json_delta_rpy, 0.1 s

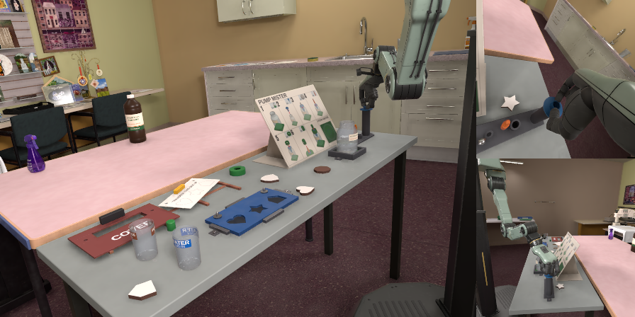R 43 -683 125, 0 0 -100, 9 -100 0, 7, tips 22 37 128, 24 73 131, 8 53 77, -13 50 69. Base. Camera 480 940 458, 9 -95 -31, -99 -6 -9

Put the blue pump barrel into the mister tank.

{"arm": {"position": {"x": 0.0, "y": 0.6, "z": 13.3}, "grip": 0.00, "ring": {"ring_x": 0.0, "ring_y": 0.9, "ring_z": -0.8}}}
